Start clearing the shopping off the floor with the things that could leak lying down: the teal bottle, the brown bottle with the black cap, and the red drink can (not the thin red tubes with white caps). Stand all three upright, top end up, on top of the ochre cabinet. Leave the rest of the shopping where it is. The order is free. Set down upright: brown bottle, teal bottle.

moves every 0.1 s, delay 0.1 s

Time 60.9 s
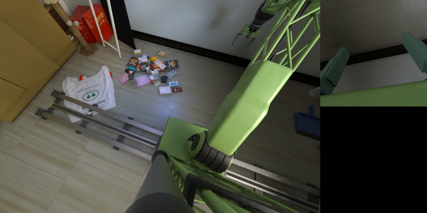C569 R669661449500600500406500534104e625526370 E520569

hold
E495490
E484465
E470434
E460412
E460411
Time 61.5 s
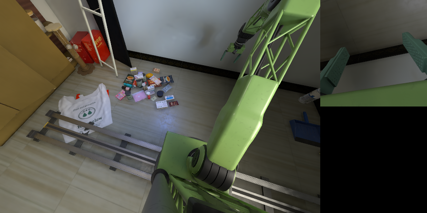C559 R651665459500600500404500526104e614530376 E516559

E469432
hold
hold
hold
hold
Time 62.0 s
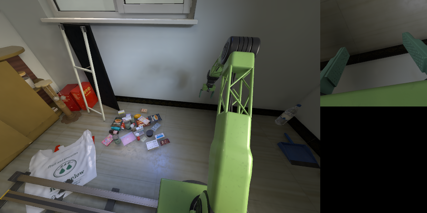C542 R619671472500600500401500513104e594536385 E508542

hold
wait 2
R499499495499499499483
R497499489498498499467
R495505480497495498500
R494515471494493497466
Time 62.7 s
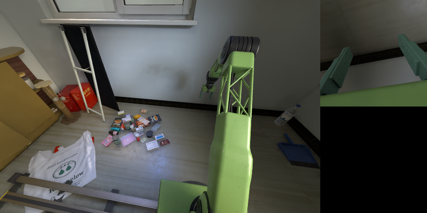C542 R618671469501600498401501511081e593535384 E508542

R492524465492490495500
R492531461490486494500
R491532461490483494500
R492533462490482494500
R493533463490481494500
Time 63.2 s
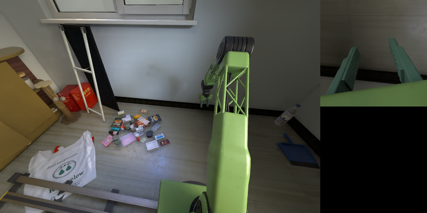C542 R613686448514598484402511484054e588535386 E508542

R493534465490480494500
R493533466490480495500
R493533466490480497500
R493535466489481498500
R493536468489481498500
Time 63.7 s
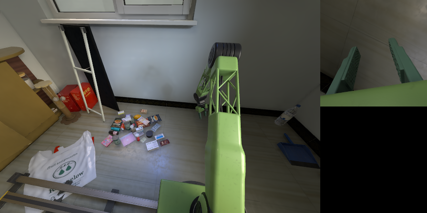C542 R610705429530592475417512446054e582543393 E508542

R493536470490483499500
R493534473492486500500
R494529478493490501500
R496523484494493501500
R498518490496495500500
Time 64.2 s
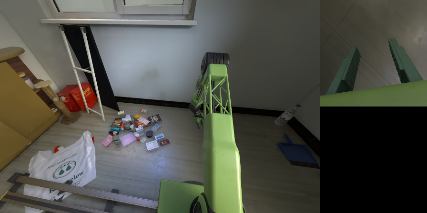C542 R606723414538587469434502425054e578556401 E508542

R499511496
R500505499500499500500
hold
hold
hold
B500501501
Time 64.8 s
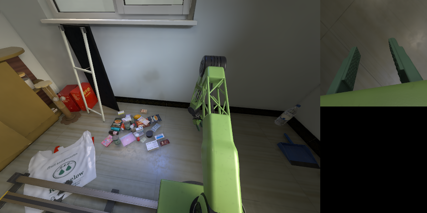C542 R606728412539587469437500422054e577561404 E508542

B500506503
B500513506
B500520509
B500526512
B501532514
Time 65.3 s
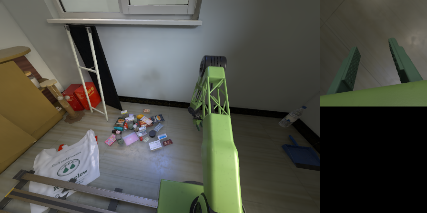C542 R606728412539587469437500422054e579561403 E508542

B501538517
B501543520
B503548522
B504553524
B505557526
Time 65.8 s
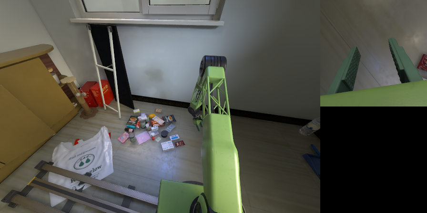C542 R606728412539587469437500422054e582561403 E508542

B507560528
B508563529
B510565530
B512567530
B513568531
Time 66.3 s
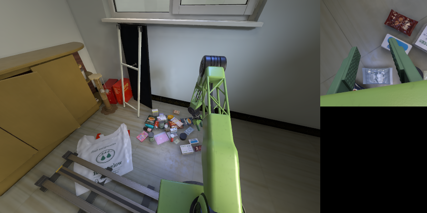C542 R606728412539587469437500422054e583561402 E508542

B515567531
B517566531
B518565530
B519563530
B520560529
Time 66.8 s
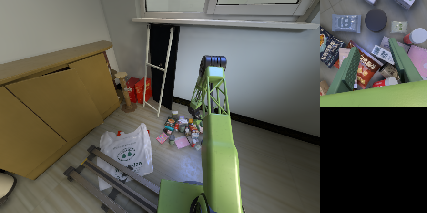C542 R606728413539587469437500422054e582561402 E508542

B520557527
B520553525
B519548523
B518543521
B518538519
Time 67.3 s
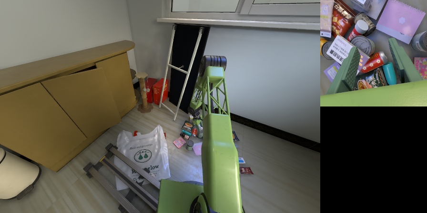C542 R606728413539586469437500422054e581561402 E508542

B516532517
B513527514
B510522511
B508516508
B505509505
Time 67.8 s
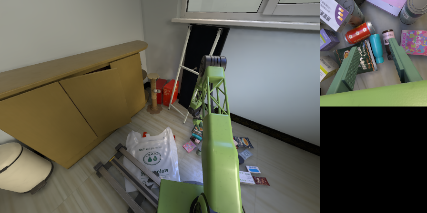C542 R606728413539586469437500422054e579561403 E508542

B502504502
hold
hold
hold
hold
R496507498500500500497
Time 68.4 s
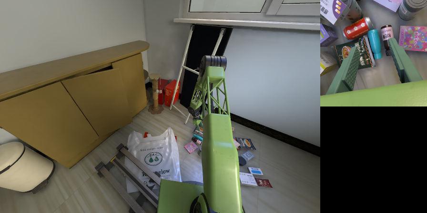C542 R606728412539587469437500422054e577561404 E508542

R491517496
R488528493499502499500
R487535490498503498500
R490541488
R495542487499501499500
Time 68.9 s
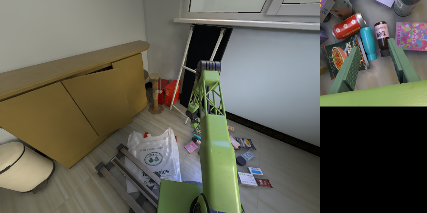C542 R601739409540585467435500424051e574571409 E508542

R501541486
R504538486
R507531488
R508525490
R508521492
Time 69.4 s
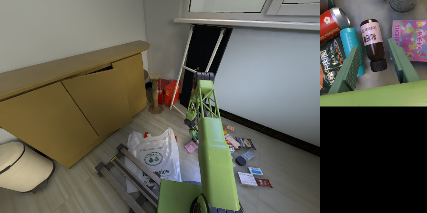C542 R602760402540585465435500424051e576591415 E508542

R507518493
R507515494
R506513495
R504509496
R503506498
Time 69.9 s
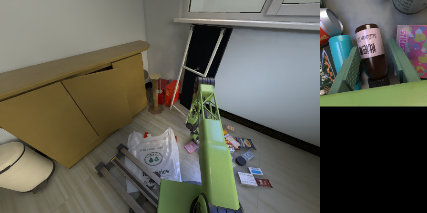C542 R606770398540585465435500424051e580601417 E508542

hold
hold
R500500500500500500477
hold
hold
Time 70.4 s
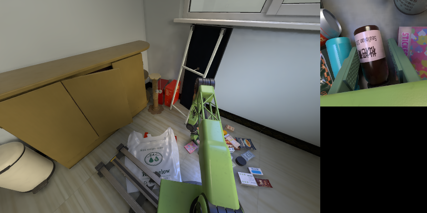C542 R607772398540585465435500424051e581602417 E508542

hold
hold
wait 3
R500499500
R500495500
R500491500
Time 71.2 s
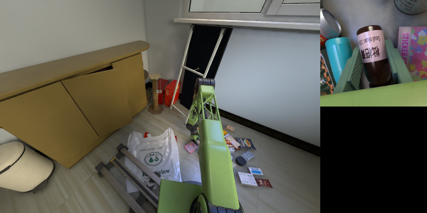C542 R607772398540585465435500424040e581602417 E508542

R500485500
R500479500
R500471500
R500466500
R500462500
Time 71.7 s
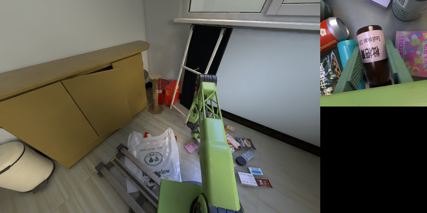C542 R607762398540585466435500424040e581593415 E508542

R500459499
R500458500
R500458500
R500459500
R500462500
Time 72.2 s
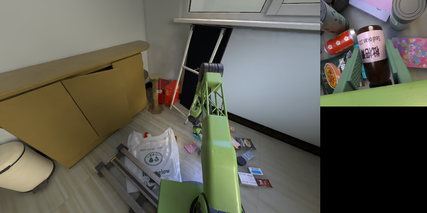C542 R607739398540585466435500424040e580571407 E508542

R500472500
R500482500
R500491500
hold
hold
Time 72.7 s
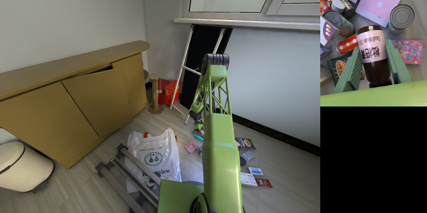C542 R607726398540585465435500424040e579558402 E508542

hold
B500500507
B500500520
B500500534
B500500545
B500500555
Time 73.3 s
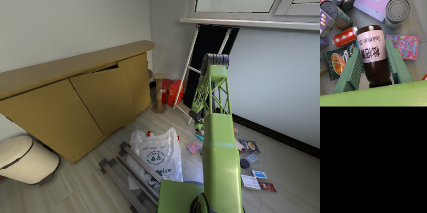C542 R607726398540585465435500424040e579558402 E508542

B500500564
B500500570
B500500572
B500500572
B500500569
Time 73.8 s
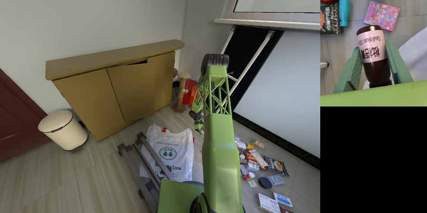C542 R607726398540585465435500424040e579558402 E508542

B500500563
B500500555
B500500546
B500500534
B500500521
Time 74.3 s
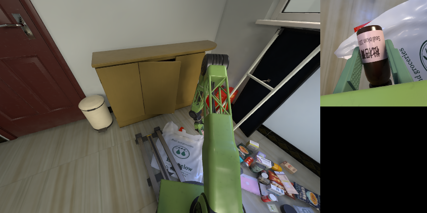C542 R607726398540585465435500424040e579558402 E508542

hold
hold
R500498499 B500500500
R498491497
R497481493
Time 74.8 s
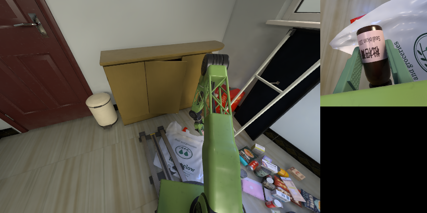C542 R607726397540585465435500424040e579558402 E508542

R496466488501501500500
R494454484502502500500
R493445484503503500500
R492442485504504500500
R492441488506505501500
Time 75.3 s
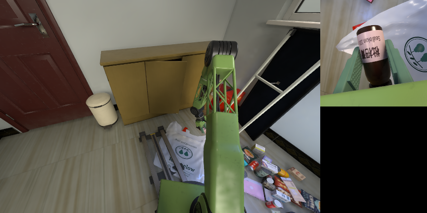C542 R604705391539586467433503426040e576537390 E508542

R492442491507505501500
R491443495508505501500
R491443499509505501500
R491443502510506501500
R490443505512506501500
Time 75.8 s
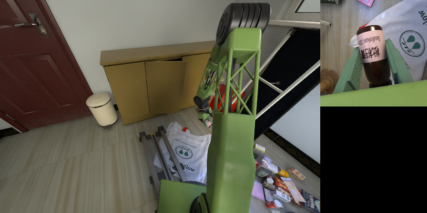C542 R599673387536591477426512433040e571506363 E508542

R490442509513505501500
R490441514514505502500
R489441518515506502500
R488441521515506502500
R488441525515505503500
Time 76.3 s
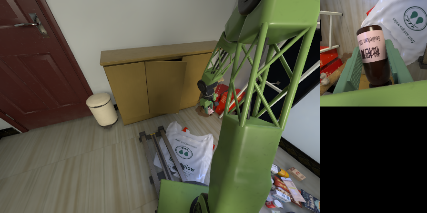C542 R594640393531595498419525447040e565484331 E508542

R489442530516505504500
R488445533516505505500
R488447536515505505500
R488447540515504505500
R488449543515504505500
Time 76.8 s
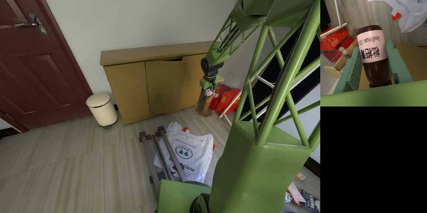C542 R587609410525594522412532464040e561473309 E508542

R488452545514504506500
R488455548513503506500
R488457551513503506500
R489459554513503507500
R490462556513503507500
